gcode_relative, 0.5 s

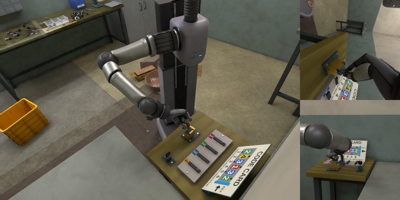R 438 -192 65, 68 31 -66, -37 93 5, 0, tips 12 34 105, 14 44 105, 5 37 57, -8 35 51. Base. Camera 847 -413 695, -70 13 -70, 29 95 -11

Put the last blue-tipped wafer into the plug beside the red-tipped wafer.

G91 G1 X-0.8 Y1.5 Z-0.9 A3.3 B1.6 C0.0 S0.0
